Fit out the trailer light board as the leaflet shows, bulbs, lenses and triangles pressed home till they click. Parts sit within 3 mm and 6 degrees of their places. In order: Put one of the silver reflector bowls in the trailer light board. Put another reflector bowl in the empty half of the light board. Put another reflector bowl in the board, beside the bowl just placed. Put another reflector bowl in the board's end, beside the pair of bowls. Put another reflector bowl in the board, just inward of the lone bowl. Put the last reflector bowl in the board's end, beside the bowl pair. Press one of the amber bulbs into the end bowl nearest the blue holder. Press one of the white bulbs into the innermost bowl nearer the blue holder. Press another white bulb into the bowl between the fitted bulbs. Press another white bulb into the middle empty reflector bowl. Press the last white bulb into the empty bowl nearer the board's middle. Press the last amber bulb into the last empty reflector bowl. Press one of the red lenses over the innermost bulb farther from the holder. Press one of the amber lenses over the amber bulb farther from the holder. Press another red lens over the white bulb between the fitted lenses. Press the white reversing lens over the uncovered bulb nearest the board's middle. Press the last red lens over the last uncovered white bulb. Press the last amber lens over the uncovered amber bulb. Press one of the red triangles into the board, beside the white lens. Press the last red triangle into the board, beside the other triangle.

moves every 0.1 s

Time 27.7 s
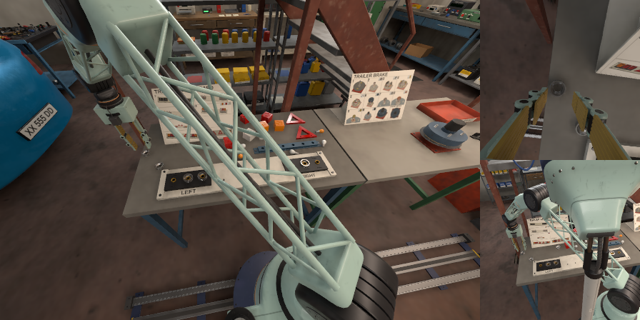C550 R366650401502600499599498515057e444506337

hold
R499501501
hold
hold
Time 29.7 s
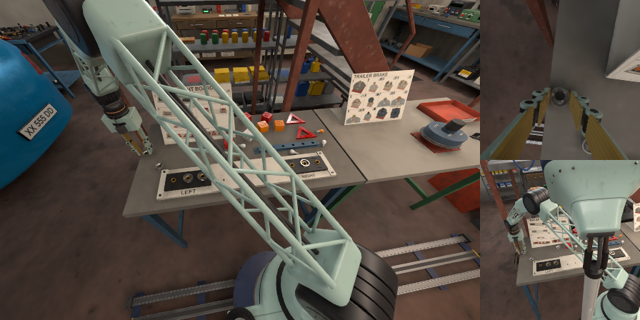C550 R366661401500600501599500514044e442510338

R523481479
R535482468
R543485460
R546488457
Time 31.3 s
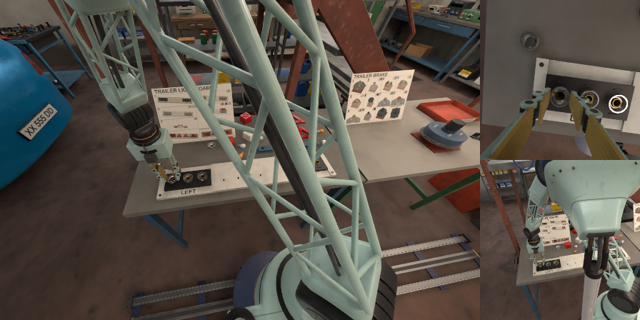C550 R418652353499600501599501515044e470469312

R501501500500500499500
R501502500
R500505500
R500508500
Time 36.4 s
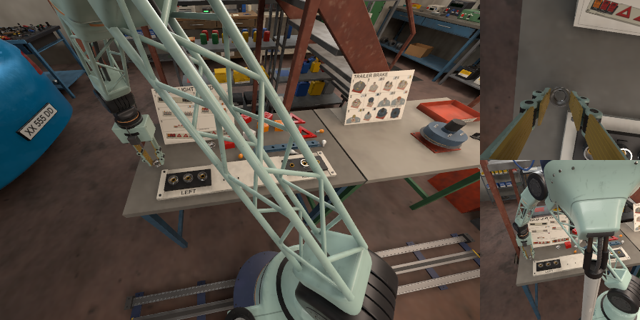C550 R391654379499600501599501515043e456487326

R501471500
R500481500
R499492500
hold
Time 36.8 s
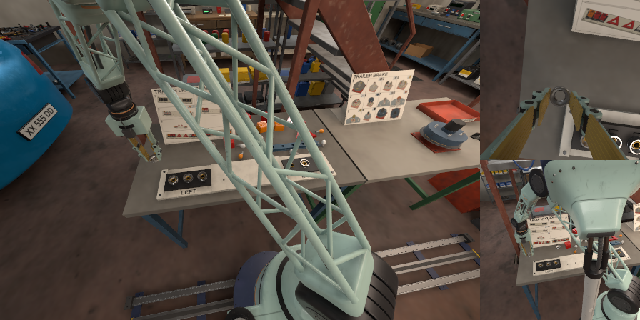C550 R391647379499600500599501515043e459482324

hold
hold
hold
B500496500
B500489500
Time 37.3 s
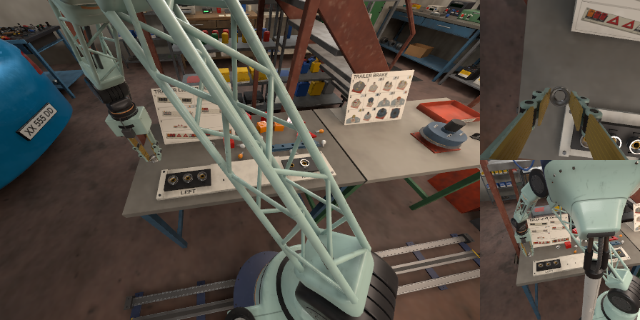C550 R391647379500600500599500515043e459482324

B500481500
B500474500
B500467500
B500460501
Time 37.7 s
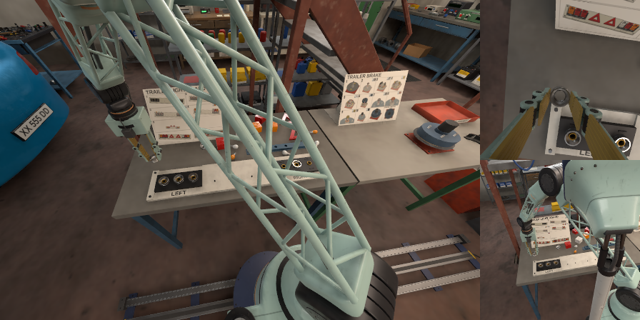C550 R391647379500600500599500515043e459482324

B500453501
B500448501
B500443500
B500440500
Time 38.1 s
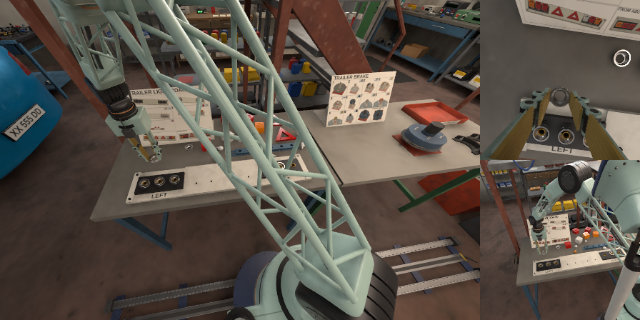C550 R391647379500600500599500515043e456482323

B500436501
B500434501
B500433501
B500432500
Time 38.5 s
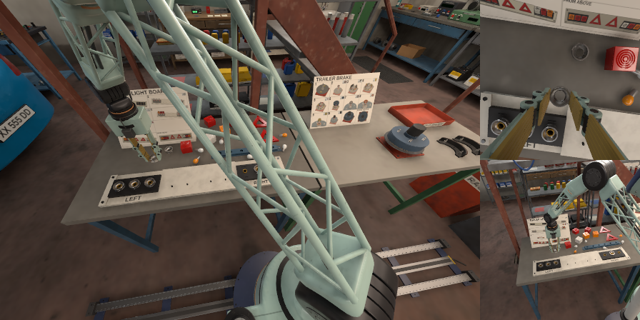C550 R391647379499600500599501515043e456482323

B500432500
B500434501
R500500500 B500436501
B499439501
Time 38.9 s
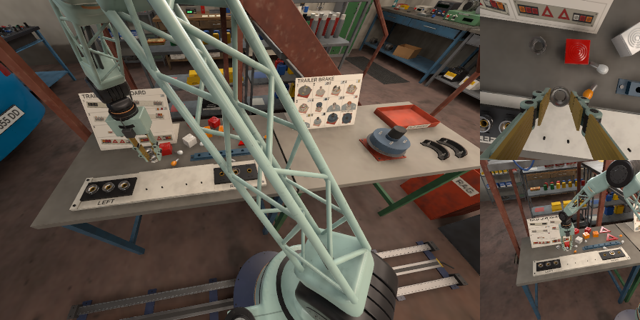C550 R391647379499600500599501515043e456482323

B499443500
B500447500
B500453501
B500459501
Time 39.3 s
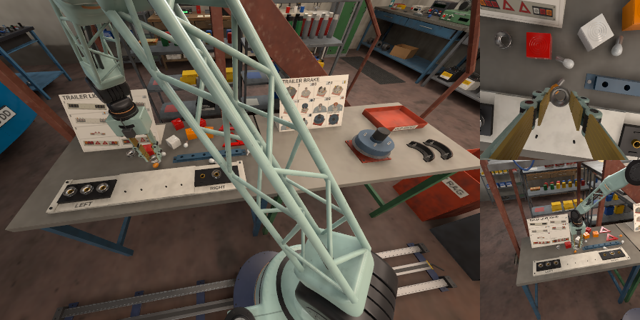C550 R391647379499600500599501515043e457482324

B500465500
B500472500
B500480500
B500488500
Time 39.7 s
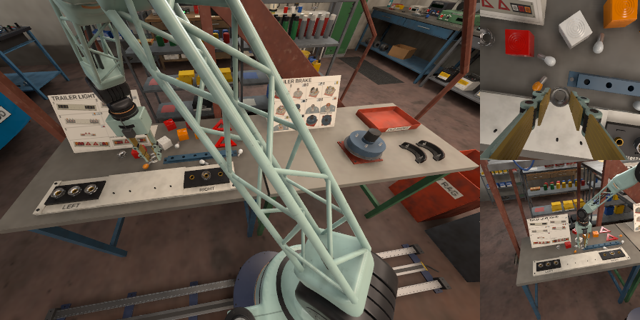C550 R391647379499600500599501515043e459482324

hold
hold
hold
hold
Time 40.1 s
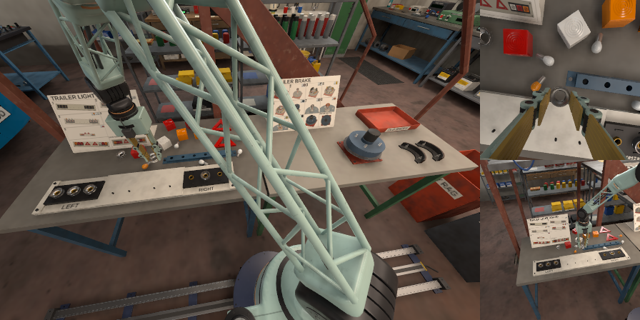C550 R391647379499600500599501515043e459482324

hold
R507500497
R515500493
R528499487
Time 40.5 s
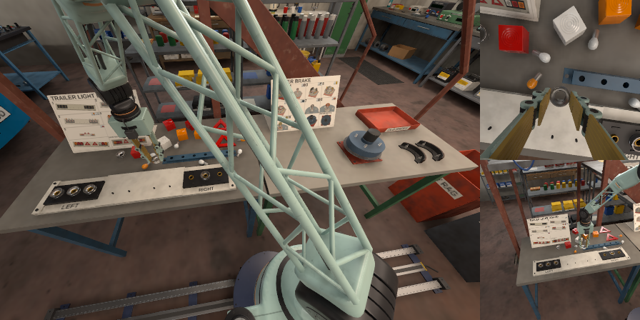C550 R394647377499600500599501515043e461481323

R541499481
R550499477
R552499476
R553500475
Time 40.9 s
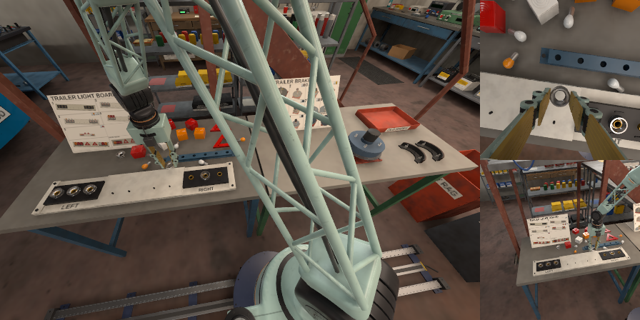C550 R416647367497600501599503515043e472471318

R553502475499501497500
R550505477
R544509479
R529512486498500497500
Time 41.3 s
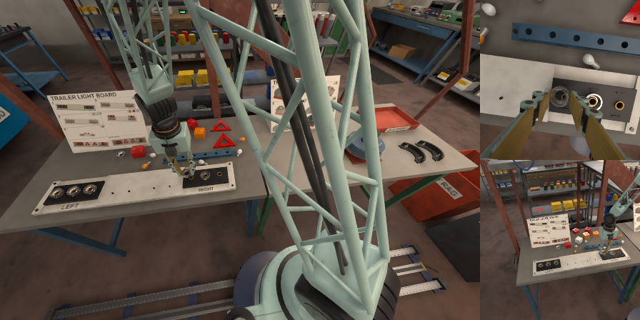C550 R436649357498600502599502514043e481464314

R514513493
R504509498
R501503500
hold
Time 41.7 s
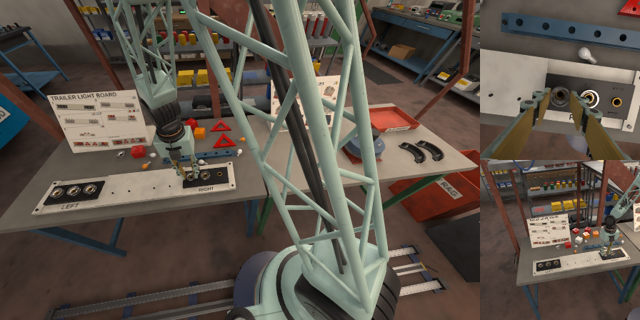C550 R439652356500600500599500514043e481465316

hold
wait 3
R499500500
hold
hold
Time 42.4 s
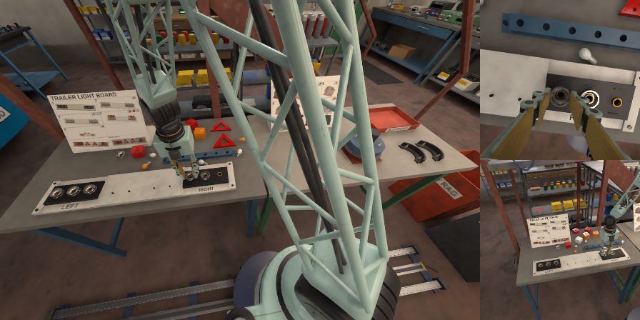C550 R438652357500600500599500514043e481465316

hold
R501500500
R502502499
R501504499
R500506500
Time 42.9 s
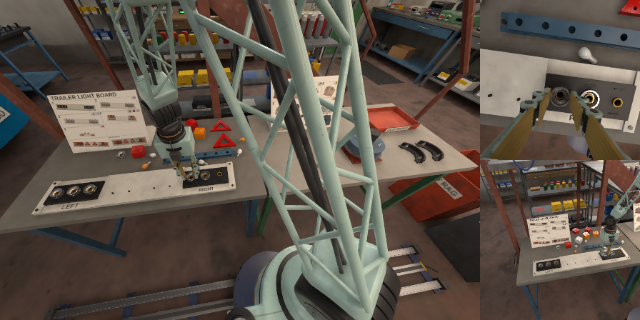C550 R439653356500600500599500514043e480465316

R500506500
R500505500
R501503500
hold
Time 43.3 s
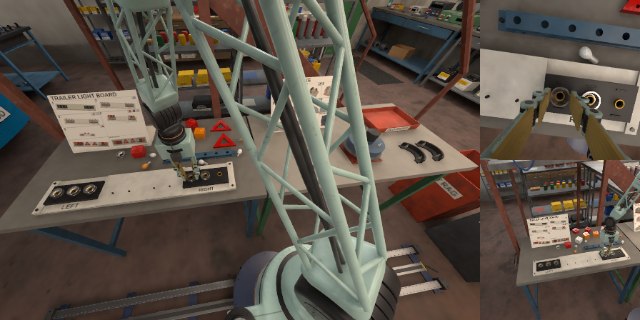C550 R439655356500600500599500514043e479467318

hold
hold
R500500500500500500510
hold
hold
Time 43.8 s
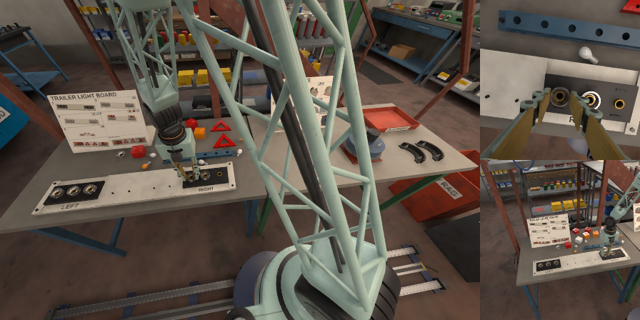C550 R439655356500600500599500514047e479466318

hold
hold
hold
R499496500
R499488500
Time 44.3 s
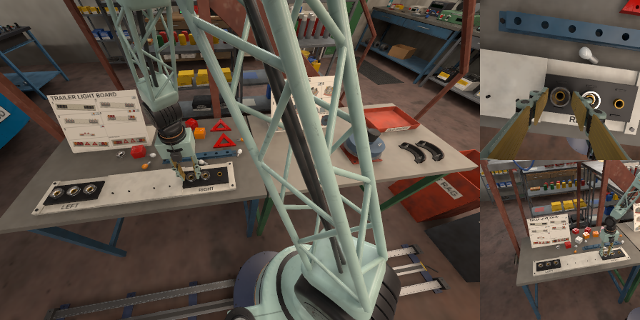C550 R439654356500600500599500514054e480466317

R492479503
R479471508
R463474514
R451487519
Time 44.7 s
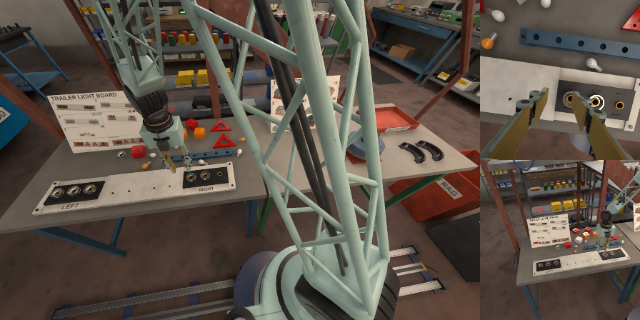C550 R427643361500600500599500514054e481463313

R443499523500500500503
R441502524
R442501523
R442502523
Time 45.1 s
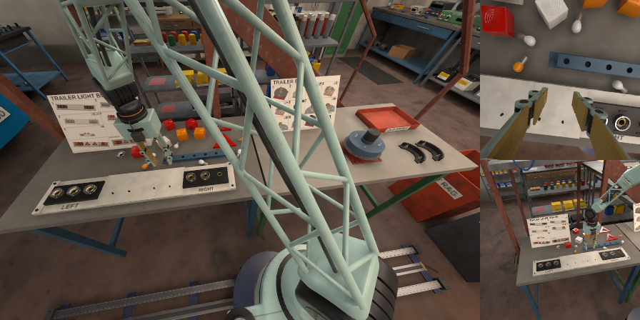C550 R403643370502600500599499514057e468473318

R441502523
R441502524501500502500
R441502524
R441503524
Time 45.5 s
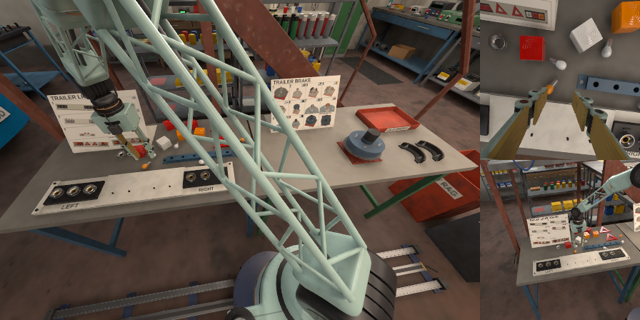C550 R378644380502600499599498514057e454486323

R442502523
R442502523
R441502523
R441503524
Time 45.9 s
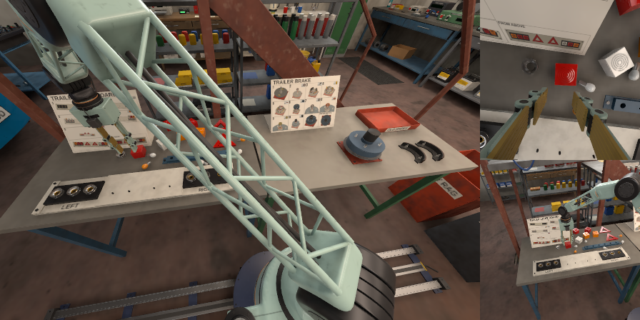C550 R356644389502600499599498514057e440504329

R444506523
R447510521
R457514517
R474516511
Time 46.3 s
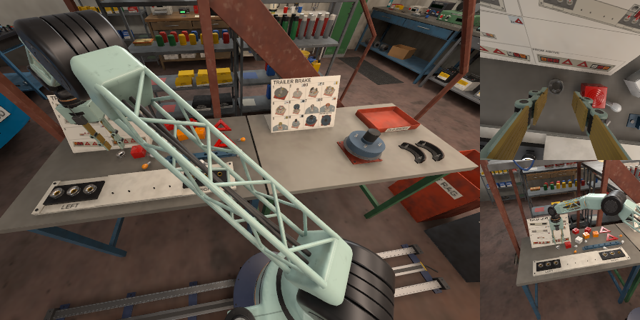C550 R334648398502600499599498514057e427527335

R488513505
R496506502
hold
hold
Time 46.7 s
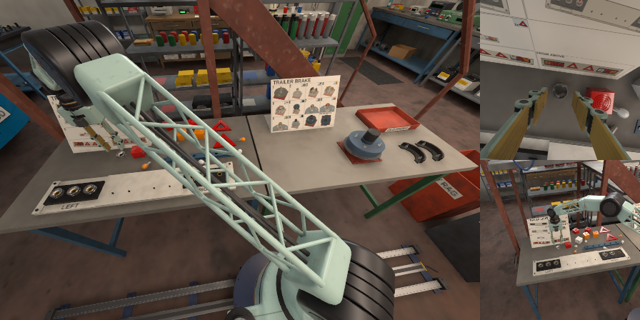C550 R332650399501600500599499514057e425531335

hold
R500511501
R500521501500500501500
R500527500
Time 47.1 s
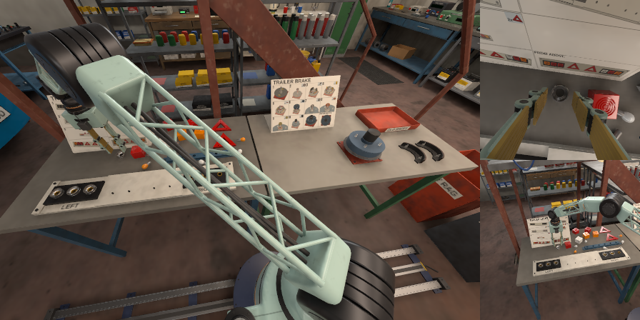C550 R332656399500600500599500514057e425532336

R500523500
R500516500
R500509500500500500479
R500501500
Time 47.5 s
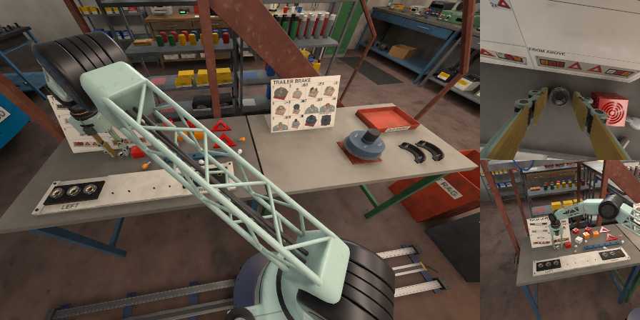C550 R332662399500600500599500514057e423535337

hold
hold
R500500500
hold
hold
R500500500500500500490
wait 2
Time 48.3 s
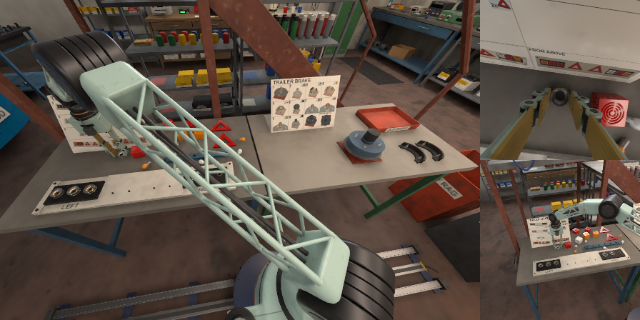C550 R332662399500600500599500514043e423535337

R500492500
R500482500
R504466499
R510457497
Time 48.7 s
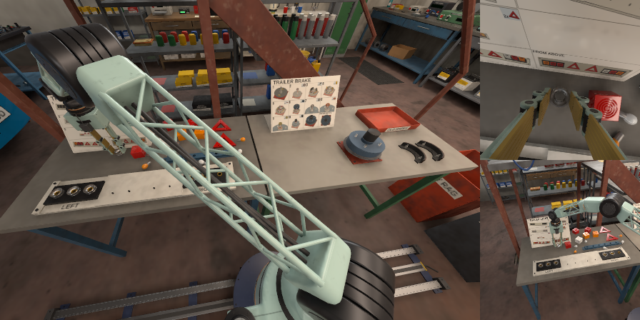C550 R332654399499600500599501514043e425530336

R527460493
R543474489
R554488486
R558495484
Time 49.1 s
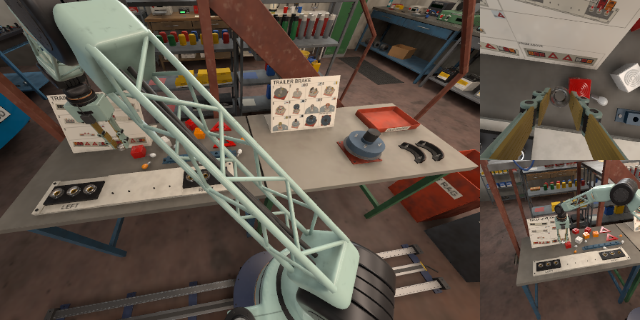C550 R348642395498600501599502514043e437508331

R560500484
R560501484
R560500484
R560500485
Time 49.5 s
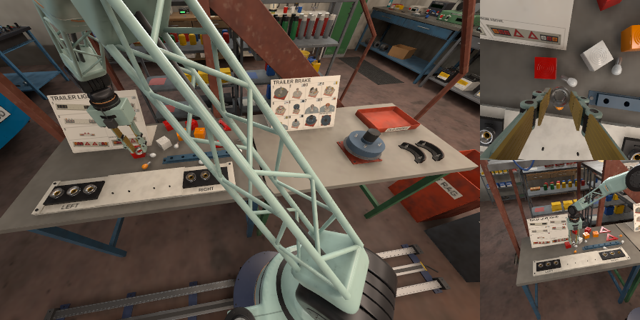C550 R374642387497600501599503514043e453489327

R559501485
R559501484
R560501485
R560501485
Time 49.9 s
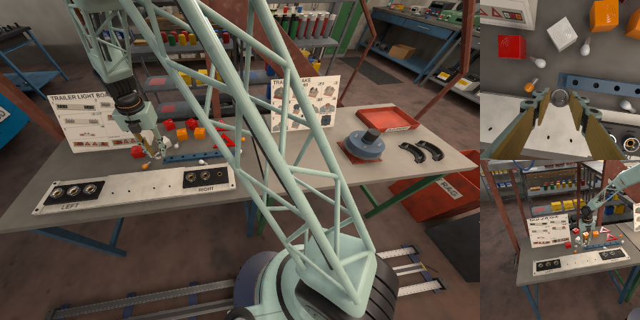C550 R400643381497600501599503514043e467477323

R560501485
R560500484
R560501485
R559501485
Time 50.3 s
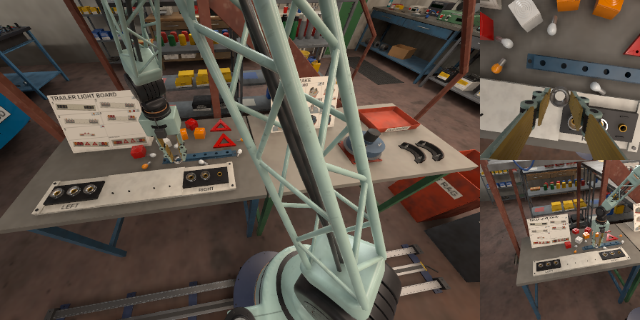C550 R426643374497600501599503514043e481467320

R559501485
R560501485
R559502485
R559504485
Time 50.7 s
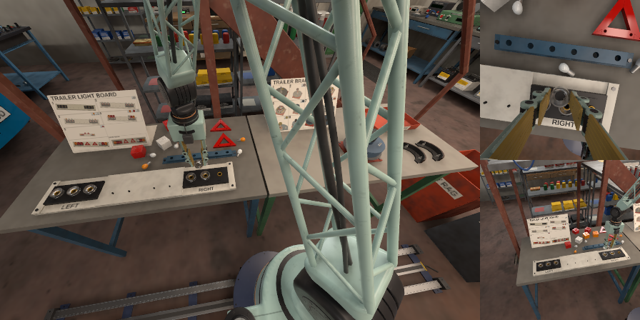C550 R448643368497600501599503514043e494460317

R554510486
R548517488
R531520493
R514518497
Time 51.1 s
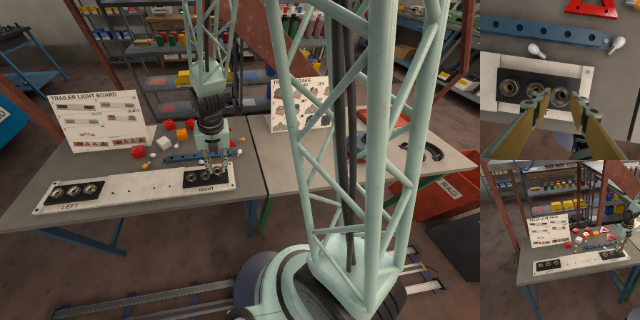C550 R471649362497600500599503514043e502458320

R503512500
hold
hold
hold
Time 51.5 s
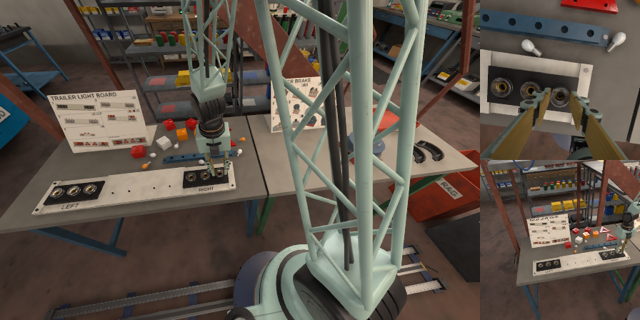C550 R472652362500600500599500514043e500460322

hold
hold
R500501500
R500502500
R500505500
